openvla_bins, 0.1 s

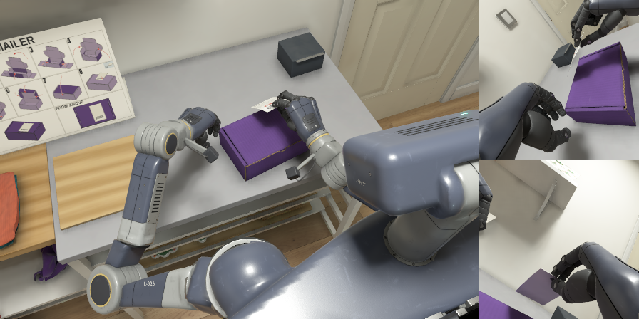R 103 -138 982, -42 -37 83, -25 -83 -50, 0, tips 15 43 123, 24 54 125, 6 54 124, -10 43 56, -22 42 51. L -76 -55 970, 12 36 93, -44 86 -27, 20, tips 15 -29 125, 21 -64 125, 4 -65 125, -12 -65 122, -27 -67 109. Base. Camera 1715, -2 -56 -83

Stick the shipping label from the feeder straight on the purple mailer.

129 134 131 128 128 128 0 128 128 128 128 128 128 128 128 128 128 128 128 128 128 128 132 126 131 125 129 137 54 128 128 128 128 128 128 128 128 128 128 128 128 128 128 128 128 128 128
